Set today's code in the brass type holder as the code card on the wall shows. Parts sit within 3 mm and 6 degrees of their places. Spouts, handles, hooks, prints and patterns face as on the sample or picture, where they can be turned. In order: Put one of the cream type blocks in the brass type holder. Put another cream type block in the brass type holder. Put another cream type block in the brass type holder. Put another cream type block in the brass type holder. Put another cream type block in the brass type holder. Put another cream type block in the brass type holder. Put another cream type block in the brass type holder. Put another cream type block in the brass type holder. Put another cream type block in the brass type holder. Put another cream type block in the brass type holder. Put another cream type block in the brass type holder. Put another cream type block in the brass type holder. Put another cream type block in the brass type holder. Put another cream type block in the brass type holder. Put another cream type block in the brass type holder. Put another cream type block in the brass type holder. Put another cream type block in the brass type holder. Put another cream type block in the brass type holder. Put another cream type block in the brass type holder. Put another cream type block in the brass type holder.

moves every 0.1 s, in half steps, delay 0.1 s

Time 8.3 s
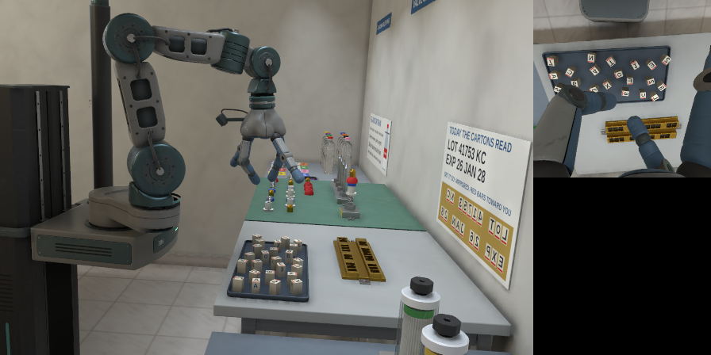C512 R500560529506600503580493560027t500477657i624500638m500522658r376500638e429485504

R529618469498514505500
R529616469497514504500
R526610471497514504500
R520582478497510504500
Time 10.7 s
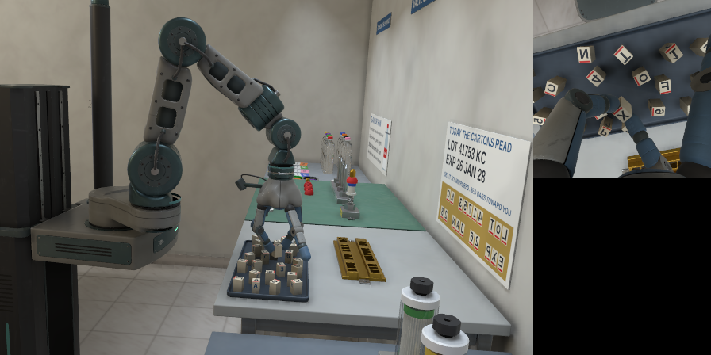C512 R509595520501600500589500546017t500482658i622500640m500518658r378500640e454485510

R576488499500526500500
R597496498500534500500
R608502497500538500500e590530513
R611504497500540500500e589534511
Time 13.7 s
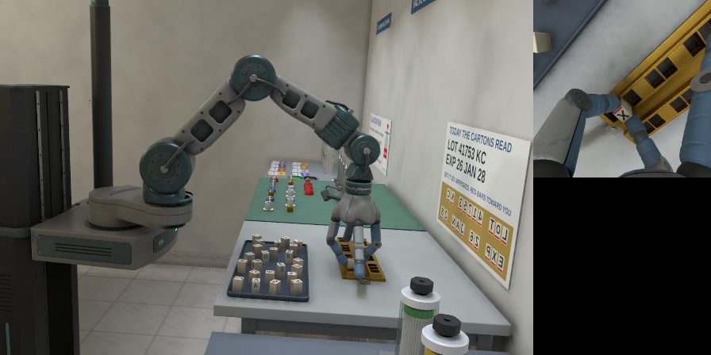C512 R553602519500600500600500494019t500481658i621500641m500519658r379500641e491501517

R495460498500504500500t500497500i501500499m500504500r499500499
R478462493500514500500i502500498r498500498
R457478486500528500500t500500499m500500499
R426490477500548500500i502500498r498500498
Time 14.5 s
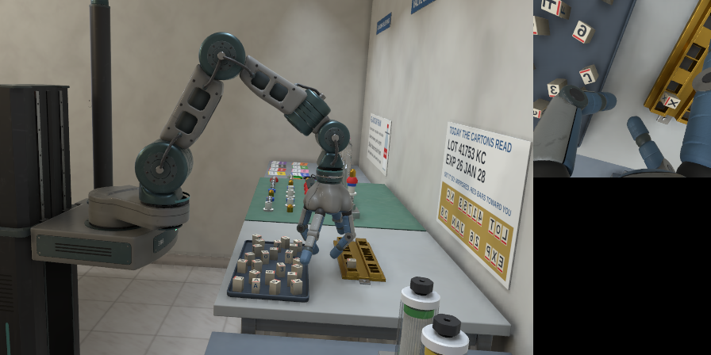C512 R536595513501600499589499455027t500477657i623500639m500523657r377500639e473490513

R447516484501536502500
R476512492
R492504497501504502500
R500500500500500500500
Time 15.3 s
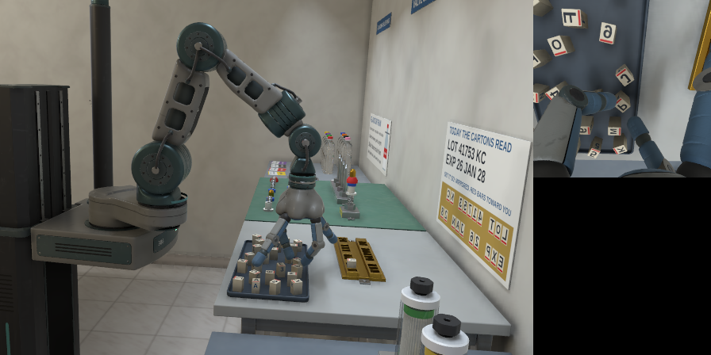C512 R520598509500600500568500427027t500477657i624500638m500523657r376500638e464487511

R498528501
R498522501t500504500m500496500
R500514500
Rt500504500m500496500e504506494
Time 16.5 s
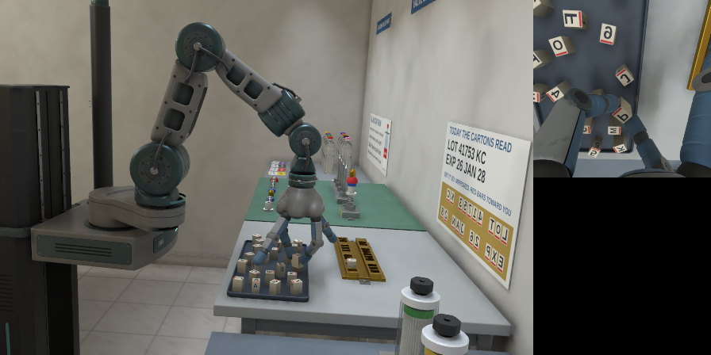C512 R521595509501600500568500427018t500482658i622500640m500518657r378500640e463487510

R575488533501450502500i499500501r501500501
R601498545500434500500
R613504550500428500500
R609508550499430498500
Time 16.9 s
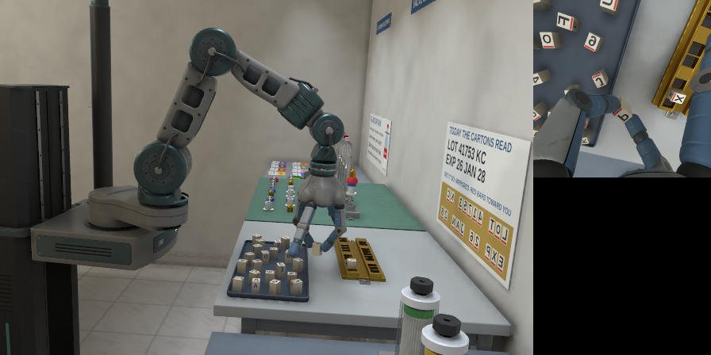C512 R535591515500600500588500453017t500483657i620500641m500518658r380500641e473490513

R583514539499446498500
R553516525499464498500
R525512510
R508504503501496497500
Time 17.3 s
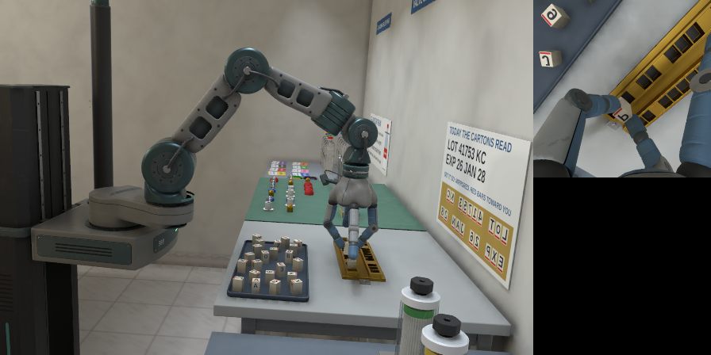C512 R553594524499600500600501491017t500483657i620500642m500518658r380500642e488498519

hold
hold
hold
R501516497
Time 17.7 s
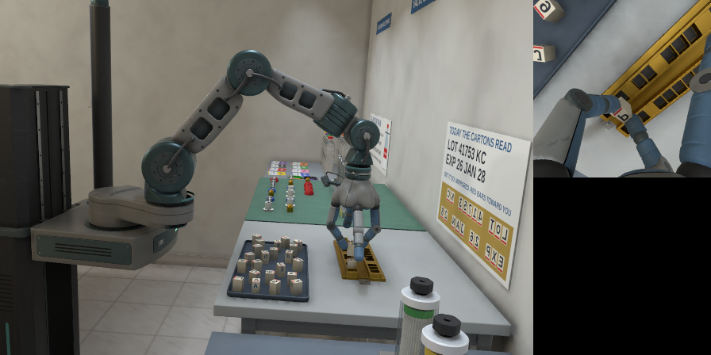C512 R554594524500600500600500493017t500483657i620500642m500518658r380500642e488498519

R501530497
R499532498
R500526500
R498520501
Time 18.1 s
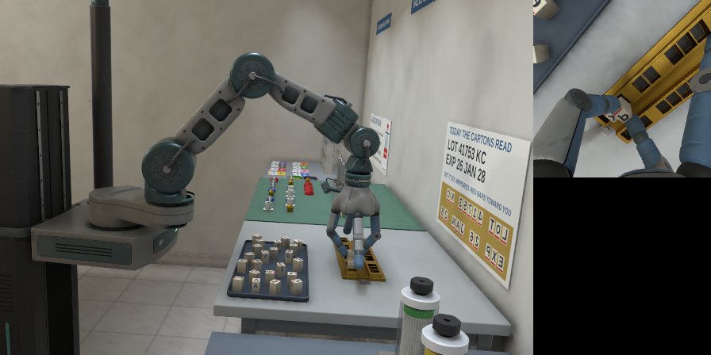C512 R554599524500600500600500493017t500483657i620500642m500518658r380500642e490500519

R500516500
R500508500
hold
hold
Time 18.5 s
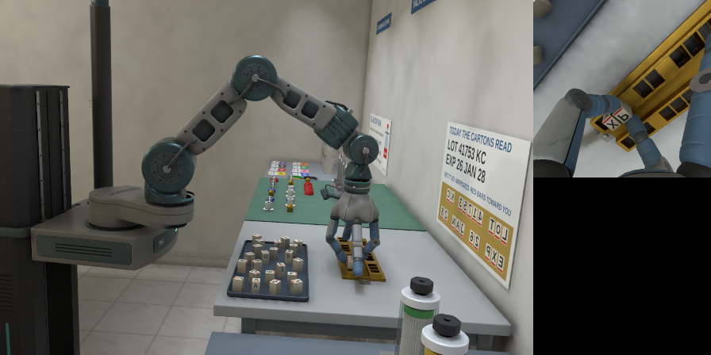C512 R554602524500600500600500493017t500483657i620500642m500518658r380500642e491501519

Rt500501500
Rm500499500
R500498500t500499500m500501500
R500494500t500497500m500504500
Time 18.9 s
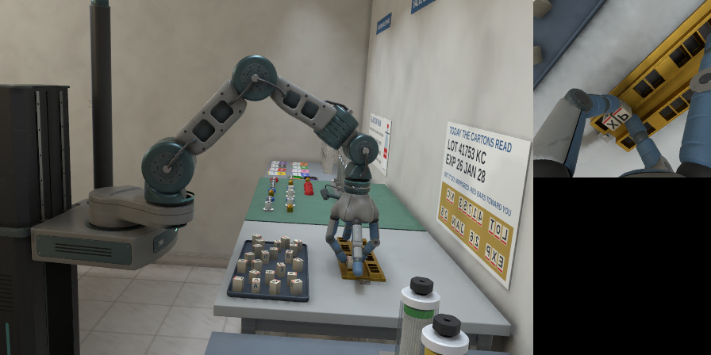C512 R554602524500600500600500493018t500482658i620500642m500518658r380500642e491501519

R500476500t500495500m500505500
R496460500500498500500t500500499m500500499
R479462497500488500500t500500499i502500498m500500499r498500498
R458478492500474500500t500501500i503500497r497500497
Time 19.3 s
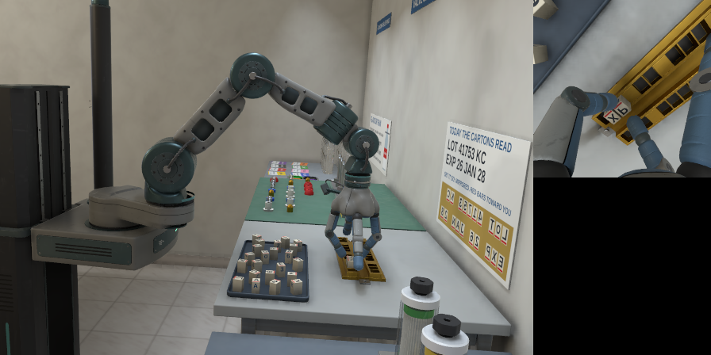C512 R554598524500600500600500494025t500479658i620500642m500522658r380500642e489499519

R428490487500456500500
R405498485498442501500i502500498r498500498
R391502484499436503500
R395506484501436502500i501500499r499500499
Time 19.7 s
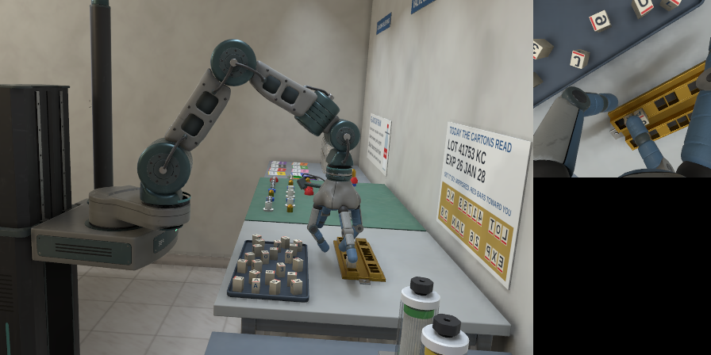C512 R540595522501600500597499523023t500479658i623500639m500521657r377500639e478492516

R419512487501452502500
R449516492499470503500
R477512498499486503500
hold
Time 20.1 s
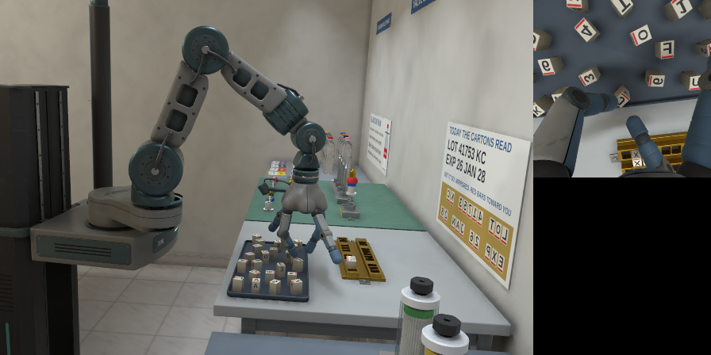C512 R523597519501600500583500555023t500479658i624500638m500521657r376500639e465488512

hold
R500500500500500500500
hold
hold
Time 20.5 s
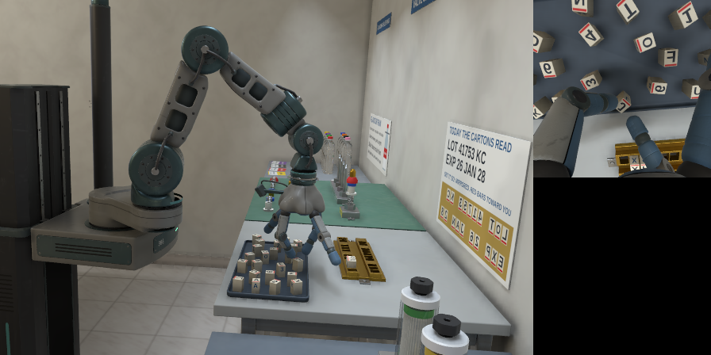C512 R522598519500600500582500558023t500479658i624500638m500521657r376500638e465488512

R500512500500502500500
R500524500
R500526500500502500500
R500522500t500505500m500496500
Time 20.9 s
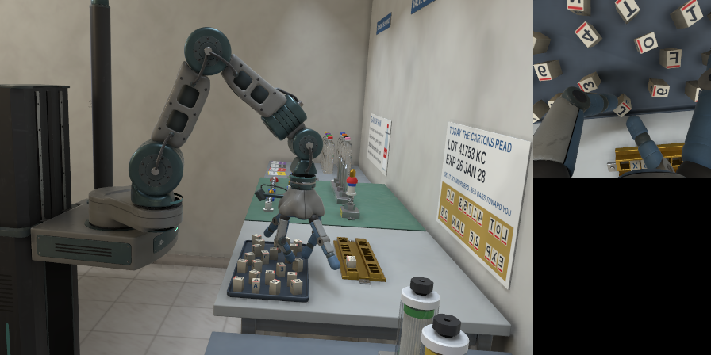C512 R522601519500600500582500557023t500479658i624500638m500521657r376500638e467489512

R500514500
R500506500t500505500m500496500
R500502500t500505500m500496500
R500498500m500496500
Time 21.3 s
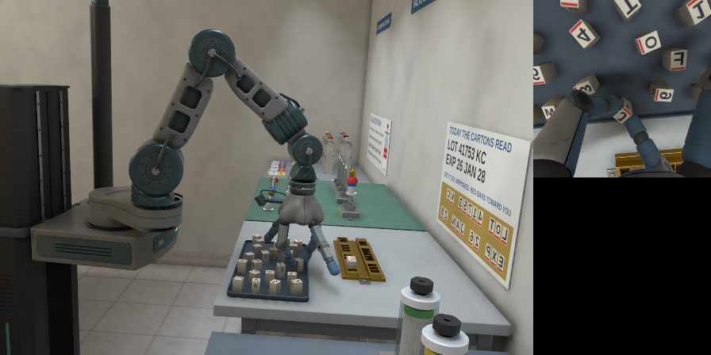C512 R522603519500600500583500556015t500484658i624500638m500518657r376500638e469489512

R500488500t500502499i499500501m500497499
R500476500i497500503r502500501e485498492
R500458500i495500504r503500502
R503446501500498500500i495500504r504500503
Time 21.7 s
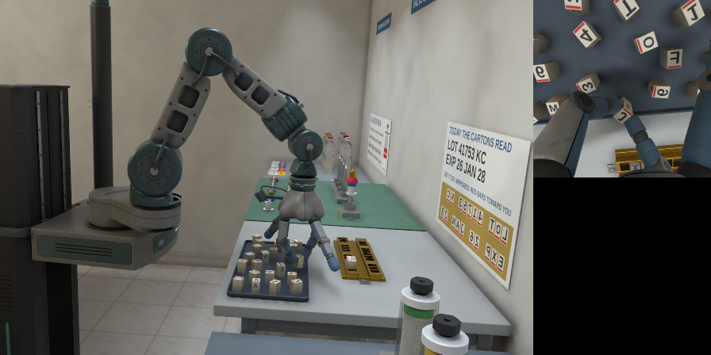C512 R522600519500600500583500556013t500485658i622500640m500517658r377500639e467489512

R516454514500488500500i496500503r504500503
R533470530501476502500
R556486548501458502500
R575496563500442500500
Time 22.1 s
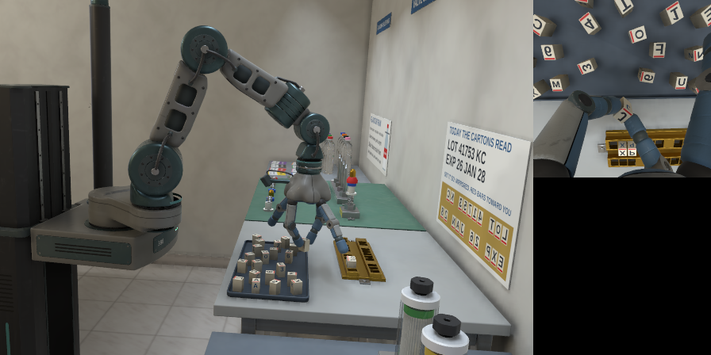C512 R526591523500600500575500566013t500485658i618500643m500517658r381500642e465488512

R583502570500436500500
R584504572500436500500i499500501r501500501
R584506572499436498500
R580508569499438498500
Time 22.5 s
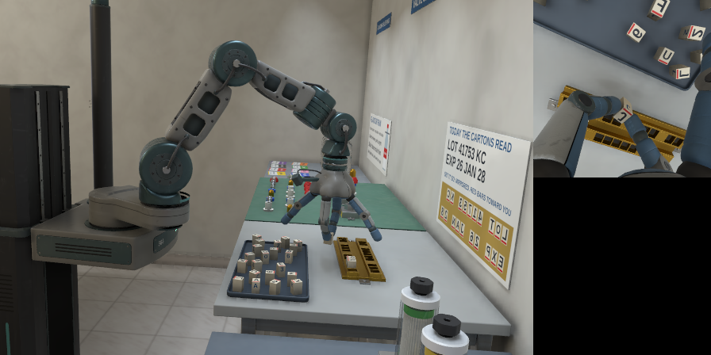C512 R544592537499600500537500593013t500485658i618500643m500517658r382500643e479494521

R563512553499452498500
R539514532501470497500
R516510514501486497500
hold
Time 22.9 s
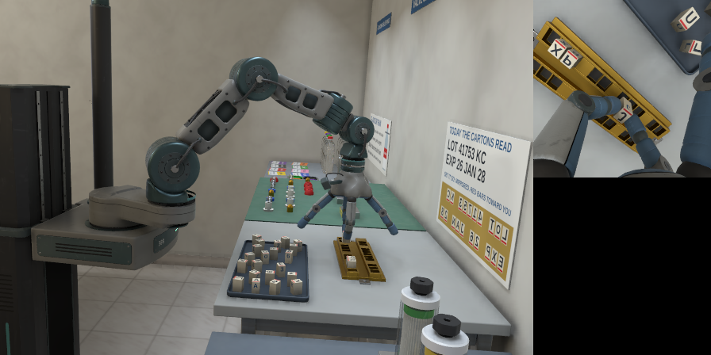C512 R555594547500600500507500600013t500485658i617500644m500517658r383500643e491501529

hold
hold
R501514497
R502528499502502499500
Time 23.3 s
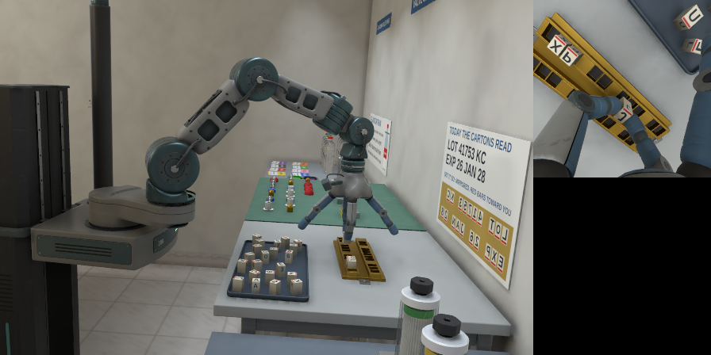C512 R555595547500600500507500600013t500485658i617500644m500517658r383500643e491501529

R502532499
R499526498
R499520498
R500516500
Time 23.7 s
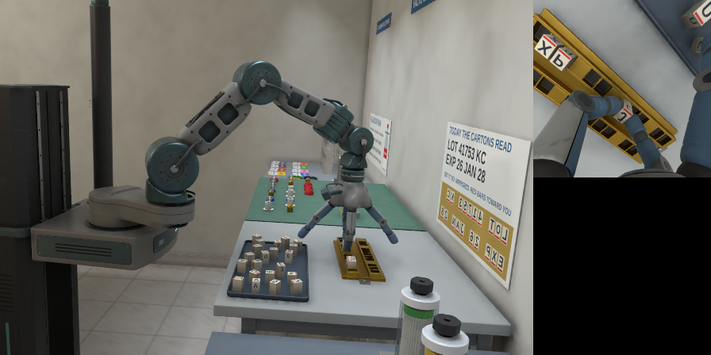C512 R555601547500600500508500600013t500485658i617500644m500517658r383500643e493503529

R500510500
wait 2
Rt500501499m500498499r501500501
R500498500t500501500m500499500r500500501
Rt500499500m500501500r500500499
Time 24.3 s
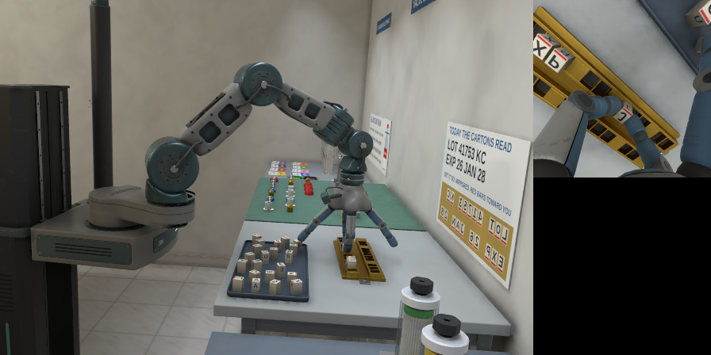C512 R555602547500600500508499600013t500485658i617500644m500517658r383500643e493504530

R500494500t500497500m500503500
R500478500t500495500m500505500r499500498
R496460497t500495500m500504500r498500498
R480462488500494500500i504500497m500501500r497500497
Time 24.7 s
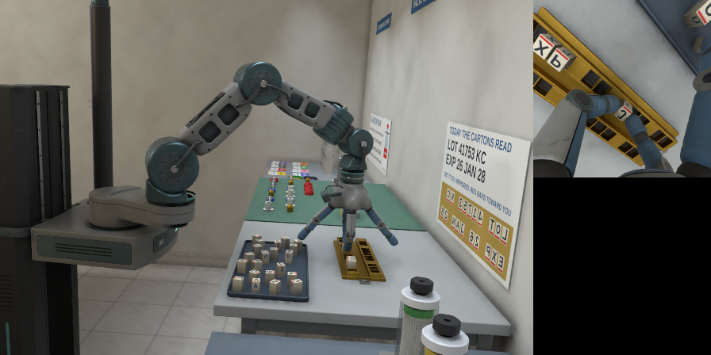C512 R555600547500600500508500600019t500482658i617500644m500520658r382500643e493503529

R455476473498488501500i505500496r496500497
R424490456498480501500i505500496r496500497
R399496442501472502500i503500497
R387500432501468502500i502500498
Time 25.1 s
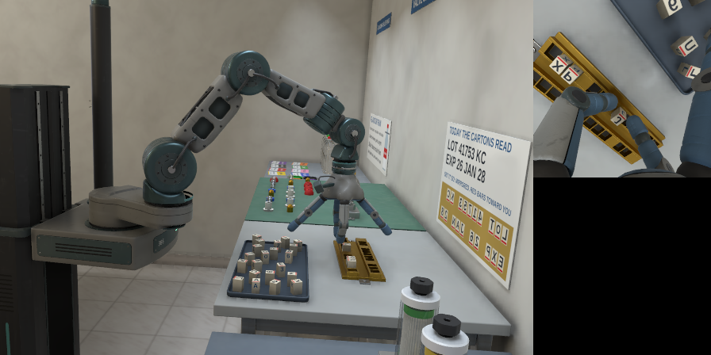C512 R547595542501600500499500600024t500479658i622500640m500521658r378500640e484497525

R384500431501468502500r499500499
R386502435499468503500i501500499
R386504435498468501500i501500499
R385506433498470501500
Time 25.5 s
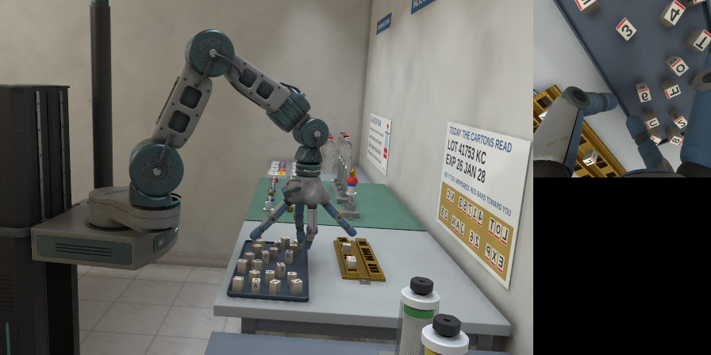C512 R523595528501600500476500597023t500479658i623500639m500521658r376500638e465489514

R390508437501472502500
R415510451501478502500
R446512469499484503500
R478508487
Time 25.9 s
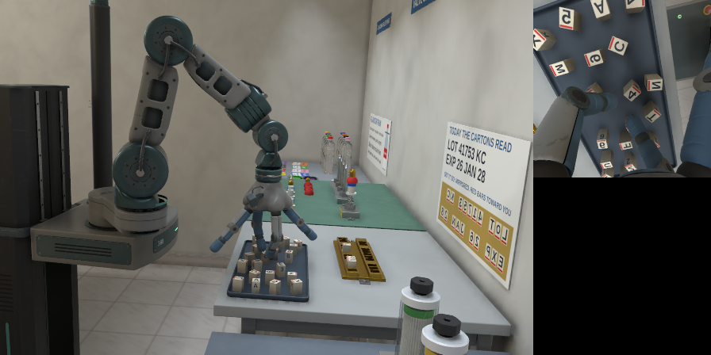C512 R501597516501600500457500590023t500479658i624500638m500521658r376500638e446485505

hold
R499500498
hold
R500500500
R501506502
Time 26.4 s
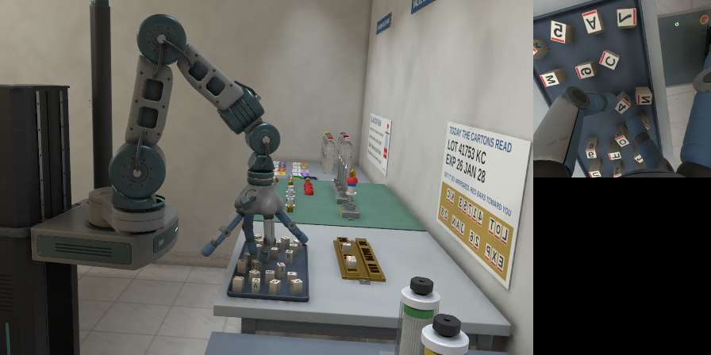C512 R497598514500600500454500589023t500479658i624500638m500521658r376500638e444485504

R501518502
R500524500
R500524500
R500520500t500506500m500495500
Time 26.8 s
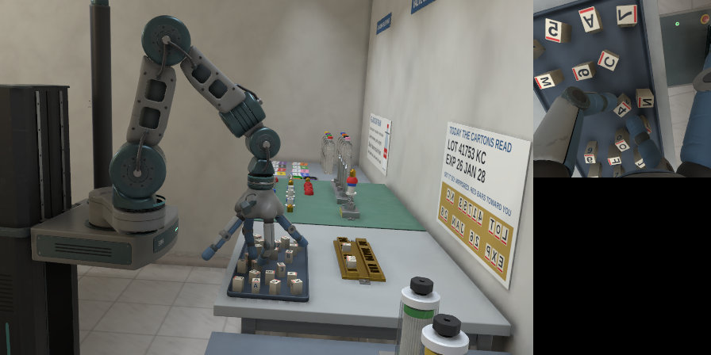C512 R498600514500600500454500589023t500479658i624500638m500521658r376500638e447485505

hold
R500504500t500506500m500494500
R500500500t500506500m500494500
R500494500t500503499m500497499
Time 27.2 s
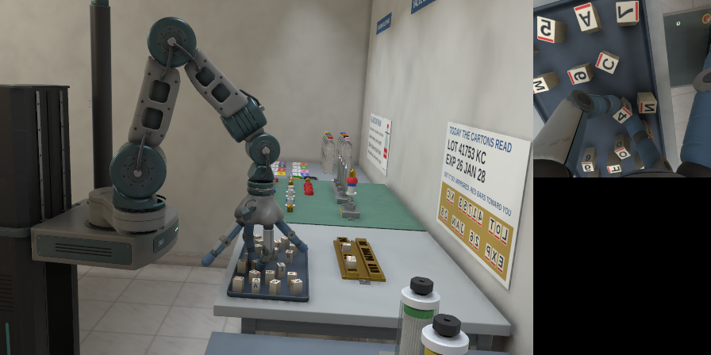C512 R498603514500600500454500589014t500484658i624500638m500517658r376500638e449485505

R500482500i498500501m500497498r502500501
R500466500t500502498i497500502r503500502
R500450500i496500503r504500503
R511450504500504500500i496500503r504500503
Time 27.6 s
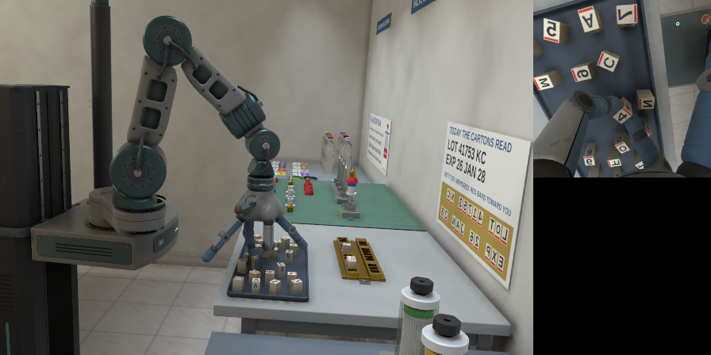C512 R498600514500600500454500589013t500485658i622500640m500517658r378500640e446485505

R531462509500508500500
R562478516501514502500
R591492525501520502500e576516517
R609500530500522500500
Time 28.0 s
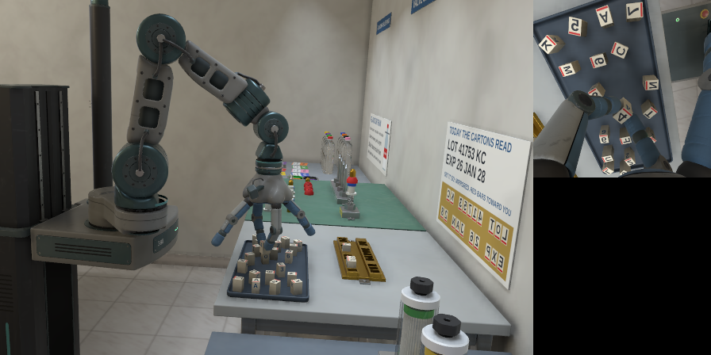C512 R504591516500600500459500591013t500485658i619500642m500517658r381500642e446485505

R614502530499524498500
R615500531499526498500
R615502531499526498500
R615504531499526498500
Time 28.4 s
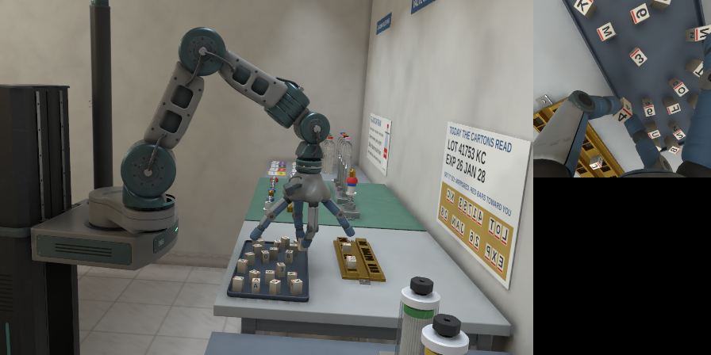C512 R527591522499600500476500597013t500485658i618500642m500517658r382500642e466490511

R615504531501524497500
R615506531501524497500
R614508530499526498500
R599510526499522498500
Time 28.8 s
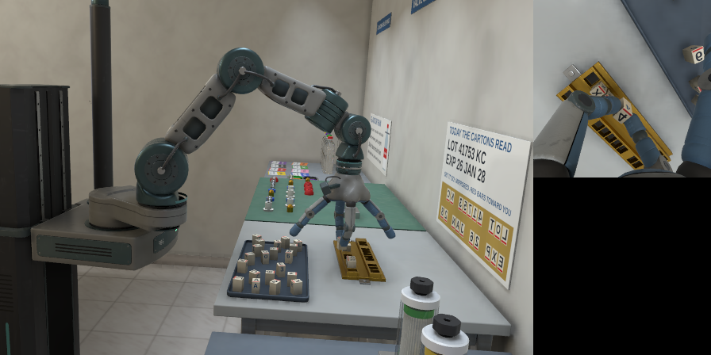C512 R551592528499600500494500600013t500485658i618500642m500517658r382500642e486499518

R571512520501514497500
R539508510501508497500
hold
R503500501
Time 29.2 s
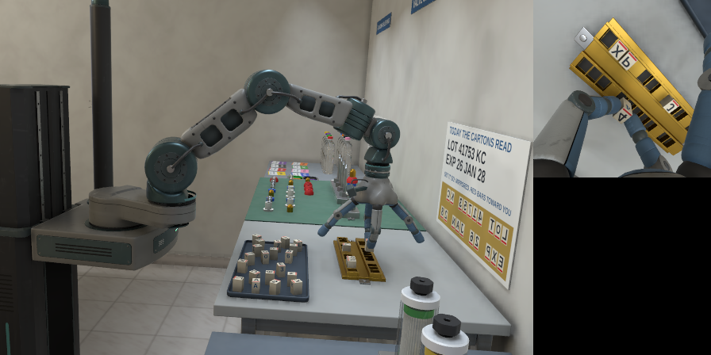C512 R567594532499600500506500600013t500485658i618500642m500517658r382500642e499508524

R500500500499500498500
hold
hold
R498516501
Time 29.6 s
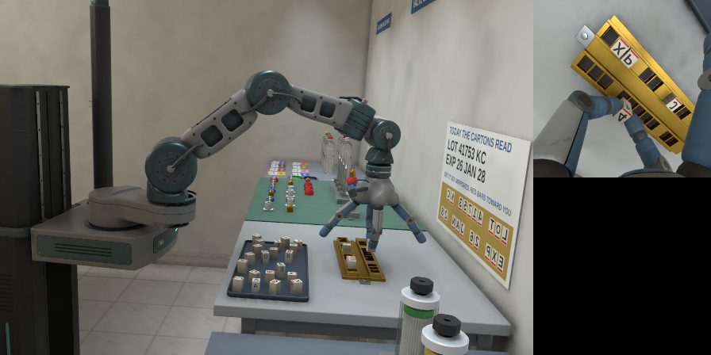C512 R567594532500600500507500600013t500485658i618500642m500517658r382500642e499508524

R498530501500502500500
R500534500
R500526500
R500520500
